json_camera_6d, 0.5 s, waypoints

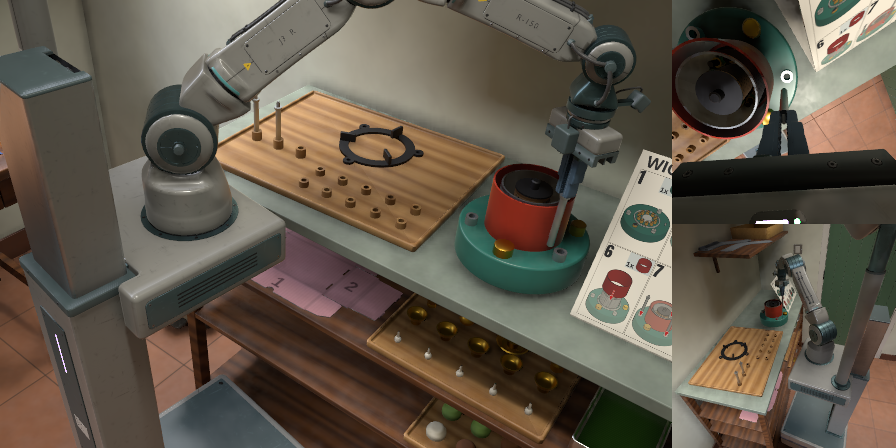R 373 -59 1076, -5 81 59, 40 55 -73, 7. Base. Camera 786, 4 -81 -59
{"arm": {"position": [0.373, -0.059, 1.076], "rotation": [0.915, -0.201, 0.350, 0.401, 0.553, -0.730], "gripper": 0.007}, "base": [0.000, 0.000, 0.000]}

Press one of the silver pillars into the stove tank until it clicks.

{"arm": {"position": [0.394, -0.053, 1.082], "rotation": [0.915, -0.208, 0.345, 0.401, 0.554, -0.730], "gripper": 0.000}, "base": [0.000, 0.000, 0.000]}
